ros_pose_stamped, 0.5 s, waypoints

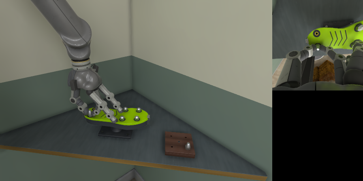R 419 245 103, 0 1 -100, 65 -76 0, 8, tips 0 -16 175, 30 116 164, 0 16 177, -30 116 164. Base. Camera 294 -288 461, 47 75 -47, 84 -54 -1
pose: {position: {x: 0.4194, y: 0.2453, z: 0.1034}, orientation: {x: -0.938, y: -0.348, z: -0.002, w: 0.003}}
gripper: {position: 0.0084}
thumb: {thumb_x: 0.0000, thumb_y: -0.0157, thumb_z: 0.1750}
index: {index_x: 0.0303, index_y: 0.1158, index_z: 0.1643}
middle: {middle_x: 0.0000, middle_y: 0.0160, middle_z: 0.1774}
ring: {ring_x: -0.0303, ring_y: 0.1158, ring_z: 0.1642}
base: {forward: 0.0000, left: 0.0000, turn_left: 0.000}

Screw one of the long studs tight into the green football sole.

pose: {position: {x: 0.4194, y: 0.2455, z: 0.0989}, orientation: {x: -0.991, y: -0.133, z: 0.001, w: 0.001}}
gripper: {position: 0.0000}
thumb: {thumb_x: 0.0000, thumb_y: -0.0114, thumb_z: 0.1735}
index: {index_x: 0.0303, index_y: 0.1039, index_z: 0.1724}
middle: {middle_x: 0.0000, middle_y: 0.0071, middle_z: 0.1745}
ring: {ring_x: -0.0303, ring_y: 0.1040, ring_z: 0.1724}
